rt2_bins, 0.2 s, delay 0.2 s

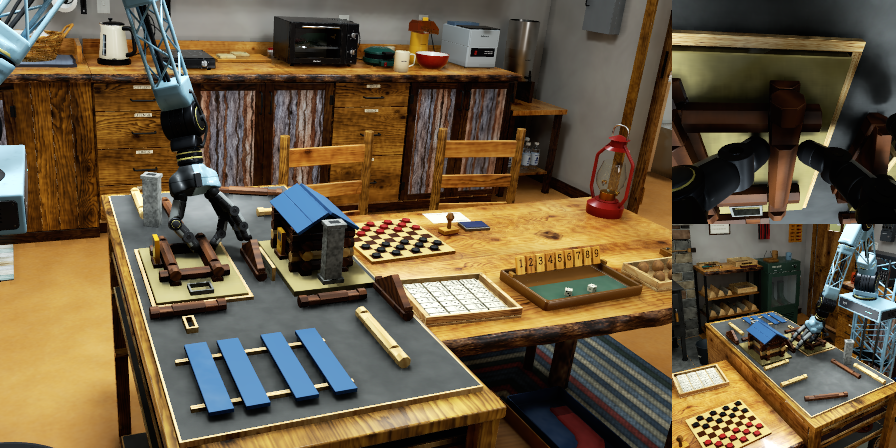R 541 41 924, 9 -38 -92, 100 2 9, 22, tips 0 -24 176, 30 94 176, 0 22 178, -30 94 176. Camera 226 -1469 1564, 37 86 -36, 93 -37 7

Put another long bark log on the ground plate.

0 128 128 128 128 128 128 202 128 128 128 128 136 124 128 129 128 128 137 123
